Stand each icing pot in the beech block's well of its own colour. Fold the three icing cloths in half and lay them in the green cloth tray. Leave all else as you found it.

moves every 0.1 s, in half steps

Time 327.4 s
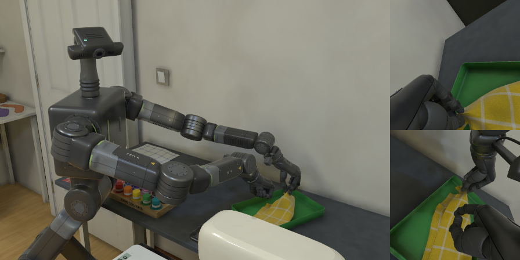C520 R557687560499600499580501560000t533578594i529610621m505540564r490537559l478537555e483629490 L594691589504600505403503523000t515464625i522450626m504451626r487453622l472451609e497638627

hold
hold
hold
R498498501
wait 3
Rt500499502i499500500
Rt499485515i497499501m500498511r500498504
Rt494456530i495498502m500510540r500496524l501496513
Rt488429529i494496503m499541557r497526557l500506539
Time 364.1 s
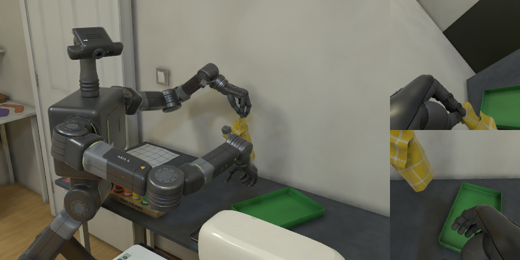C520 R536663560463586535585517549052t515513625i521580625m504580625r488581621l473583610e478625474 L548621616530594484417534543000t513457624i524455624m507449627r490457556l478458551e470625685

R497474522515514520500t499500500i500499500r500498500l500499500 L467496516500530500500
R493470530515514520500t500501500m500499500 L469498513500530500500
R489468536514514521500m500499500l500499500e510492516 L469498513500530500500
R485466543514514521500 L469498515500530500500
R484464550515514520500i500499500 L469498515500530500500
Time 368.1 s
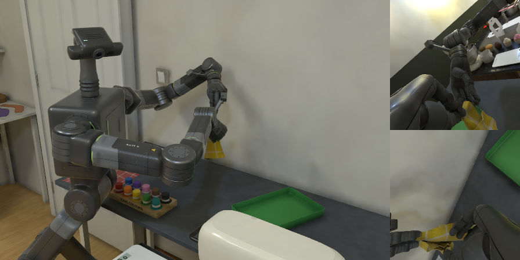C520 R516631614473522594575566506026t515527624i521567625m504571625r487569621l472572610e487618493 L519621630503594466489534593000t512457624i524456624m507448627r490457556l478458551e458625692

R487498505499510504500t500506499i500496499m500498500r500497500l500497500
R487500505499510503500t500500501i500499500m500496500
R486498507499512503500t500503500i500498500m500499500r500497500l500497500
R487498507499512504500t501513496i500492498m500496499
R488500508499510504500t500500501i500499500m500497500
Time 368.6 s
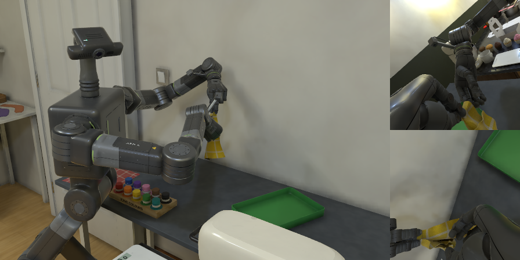C520 R514631616482522596572569498013t516536622i521561624m504567625r488565621l472568610e487617494 L519621630503594466489534593000t512457624i524456624m507448627r490457556l478458551e458625692

R489502512499506503500t500501500i501500500m500499500
R490502519t499493502i500504501m500500501
R491502518m500499501
R493502517
R497502510500502500500e503494514
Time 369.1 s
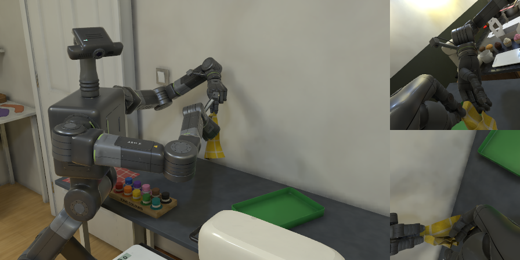C520 R512632621484522596572570496019t515530624i521564625m504565626r488565621l472567610e488617499 L519621630503594466489534593000t512457624i524456624m507448627r490457556l478458551e458625692

R498500505
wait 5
R497498497
hold
hold
hold
R493496505
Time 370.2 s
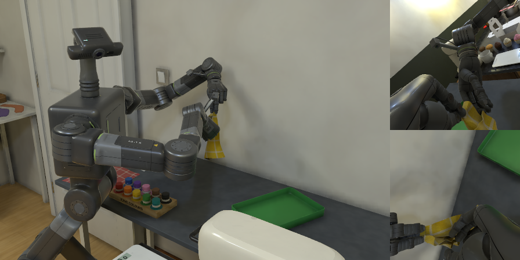C520 R512633621484522596572570496019t515530624i521564625m504565626r488565621l472567610e488616500 L519621630503594466489534593000t512457624i524456624m507448627r490457556l478458551e458625692

R491496510
R491498512
R493500511
R494500508
R494500508
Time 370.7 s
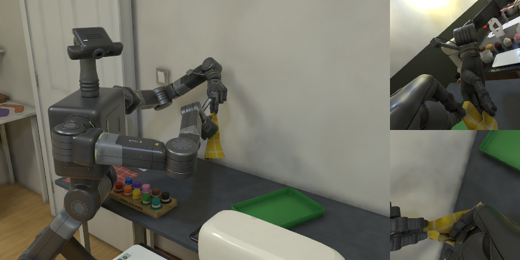C520 R511633625484522596572570496019t515530624i521564625m504565626r488565621l472567610e488617503 L519621630503594466489534593000t512457624i524456624m507448627r490457556l478458551e458625692

hold
hold
hold
Rt500504500i500497500m500494499r500496500l501494500
hold
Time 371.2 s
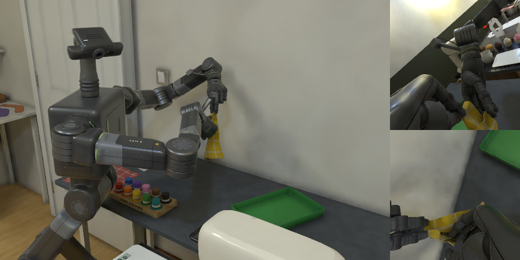C520 R510633625484522596572570496016t515532624i521563625m504562625r488563621l472564610e488617503 L519621630503594466489534593000t512457624i524456624m507448627r490457556l478458551e458625692

Rt500504500i500496500m500494499r500496500l500494500
Rt500504500i500496500m500495500r500496500l500494500
Rt500504500r500496500l500494500
Rt500504500i500496500m500496500r500496500l500494500
Rt500504500i500496500m500495500r500495500l500494499
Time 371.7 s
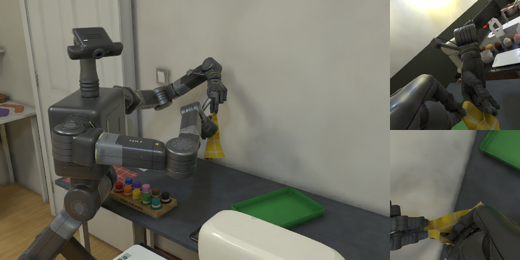C520 R510633625484522596572570496003t515538624i521557625m504555625r488557621l472555610e488617503 L519621630503594466489534593000t512457624i524456624m507448627r490457556l478458551e458625692

Rt500504500i500496500l500494499
Rt500504500i500496500m500495500r500495500l500495500
Rt500505500i500496500m500495500r500495500
Rt500506500i500495500m500495500r500495500
Rt500507499i500494499r500495500
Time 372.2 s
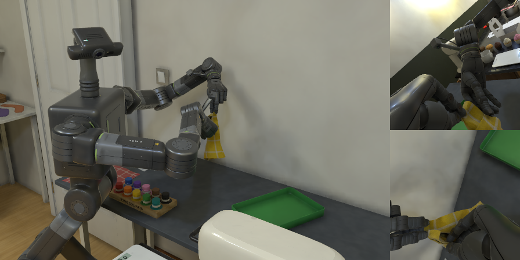C520 R510633625484522596572570496000t515540626i521554626m504548626r488550622l472549610e488617503 L519621630503594466489534593000t512457624i524456624m507448627r490457556l478458551e458625692

Rt500507499i500493498
Rt501509497m500497499
Rt502523491i499487495m501494497
Rt504534482i498481491m501490494
Rt505536480i497479490m501489494
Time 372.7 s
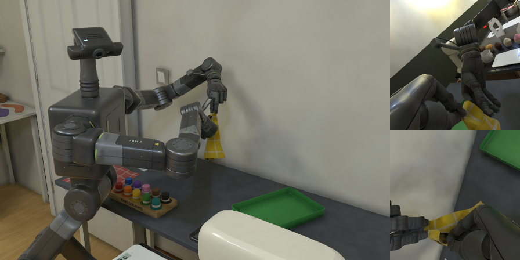C520 R510633625484522596572570496000t514546624i521553626m505548626r488547622l472549610e488617503 L519621630503594466489534593000t512457624i524456624m507448627r490457556l478458551e458625692

hold
hold
Rt505531483m500489493
hold
hold
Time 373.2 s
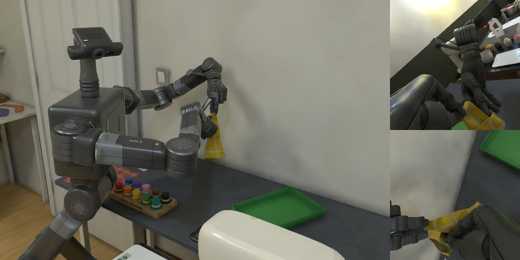C520 R510633625484522596572570496000t514549623i522551626m505549626r488547622l472549610e488617503 L519621630503594466489534593000t512457624i524456624m507448627r490457556l478458551e458625692

Rt505529483
hold
hold
hold
hold
